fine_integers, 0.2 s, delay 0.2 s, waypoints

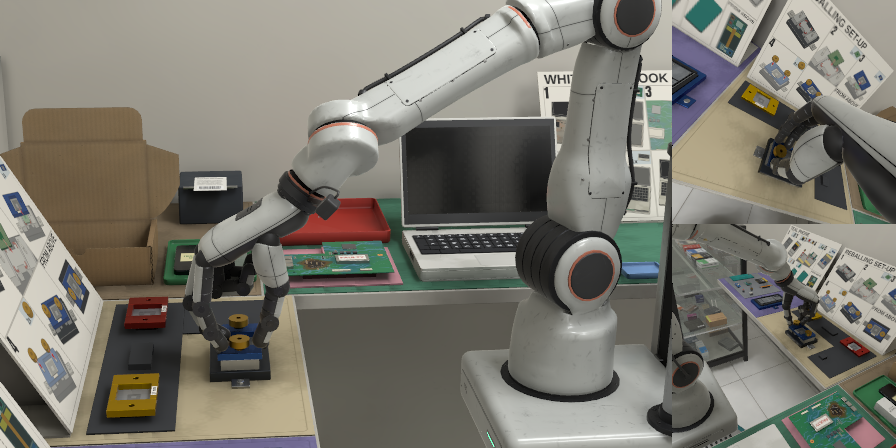R 525 91 61, -1 -1 -100, 99 -13 -1, 29, tips 21 41 177, 34 91 178, 9 91 177, -14 57 94, -30 55 84. Base. Camera 550 1448 648, -10 -95 -31, -99 11 1
52527,9080,6120,-23644,-20662,160,2924,2114,4086,17715,3384,9146,17822,867,9136,17740,-1421,5724,9382,-2995,5525,8433,0,0,0

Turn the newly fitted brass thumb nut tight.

52588,9036,6225,-20115,-24132,29,2955,2133,4150,17715,3381,9225,17821,867,9141,17737,-1429,5759,9364,-2949,5517,8443,62,-38,6
